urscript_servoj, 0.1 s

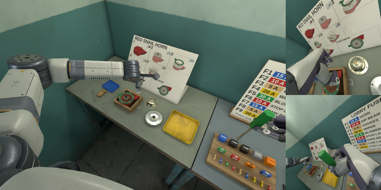R joints 57 87 -81 121 10 11 142, 474 -220 261, 8 95 -31, 100 -8 0, 11, tips 15 28 124, 15 64 125, 7 45 63, -10 43 56, -22 42 51. L joints 76 53 -93 103 42 -66 77, 598 260 117, 0 1 -100, -97 -23 0, 20, tips 17 -22 107, 17 -70 108, 6 -44 75, -10 -40 66, -22 -39 59. Torso joints 775. Base. Head 24 48. Camera 122 32 645, 61 27 -74, 41 -91 0
servoj([0.9944, 1.5235, -1.4107, 2.1185, 0.1779, 0.1959, 2.4707]) # right
rq_move(225) # right
set_thumb([0.015, 0.028, 0.124]) # right
set_index([0.015, 0.064, 0.125]) # right
set_middle([0.007, 0.045, 0.063]) # right
set_ring([-0.010, 0.043, 0.056]) # right
set_little([-0.022, 0.042, 0.051]) # right
servoj([1.3329, 0.9200, -1.6290, 1.8013, 0.7288, -1.1547, 1.3415]) # left
rq_move(203) # left
set_thumb([0.017, -0.022, 0.107]) # left
set_index([0.017, -0.070, 0.108]) # left
set_middle([0.006, -0.044, 0.075]) # left
set_ring([-0.010, -0.040, 0.066]) # left
set_little([-0.022, -0.039, 0.059]) # left
set_torso([0.775])
set_base([0.000, 0.000, 0.0000])
set_head([0.4198, 0.8375])

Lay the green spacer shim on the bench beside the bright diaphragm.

servoj([0.9967, 1.5246, -1.4114, 2.1200, 0.1733, 0.1949, 2.4762]) # right
rq_move(255) # right
set_thumb([0.016, 0.040, 0.120]) # right
set_index([0.017, 0.052, 0.122]) # right
set_little([-0.022, 0.042, 0.050]) # right
servoj([1.3336, 1.0450, -1.6361, 1.8239, 0.7714, -1.0266, 1.1904]) # left
rq_move(210) # left
set_thumb([0.017, -0.023, 0.107]) # left
set_index([0.018, -0.067, 0.108]) # left
set_middle([0.006, -0.043, 0.075]) # left
set_little([-0.021, -0.039, 0.059]) # left
set_base([0.000, 0.000, -0.0004])
set_head([0.4180, 0.8374])
